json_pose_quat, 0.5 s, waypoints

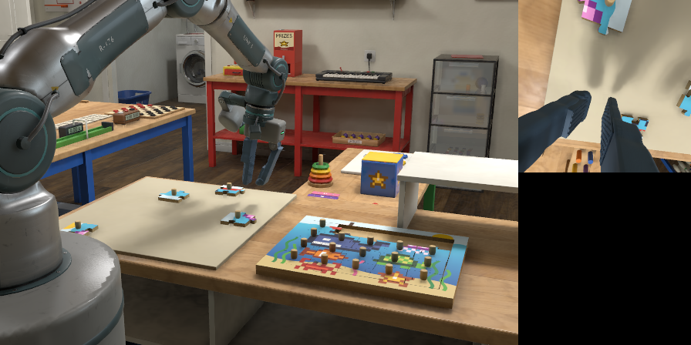R 724 40 65, -3 15 -99, -14 98 15, 19. Base. Camera -434 -660 461, 83 49 -27, 50 -86 0
{"arm": {"position": [0.724, 0.040, 0.065], "rotation": [0.008, 0.070, -0.994, -0.077], "gripper": 0.019}, "base": [0.000, 0.000, 0.000]}

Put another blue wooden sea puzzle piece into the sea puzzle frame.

{"arm": {"position": [0.762, 0.130, 0.057], "rotation": [0.008, 0.071, -0.995, -0.073]}}
